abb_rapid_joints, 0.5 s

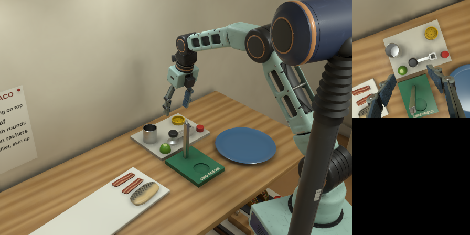R joints -20 37 -3 78 3 53 -3, 631 202 198, 20 8 -98, 33 -94 -1, 80. Torso joints 407. Base. Camera -643 655 1025, 79 -28 -54, -33 -94 1
MoveAbsJ [-20.1,36.9,-2.9,78.3,3.1,52.5,-2.9], vmax, fine, tool0;
g_MoveTo 80.0;
Set_torso [407.1];
Set_base [0.0,0.0,0.0];

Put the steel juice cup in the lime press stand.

MoveAbsJ [-23.7,53.4,-2.2,59.1,1.7,52.1,-0.7], vmax, fine, tool0;
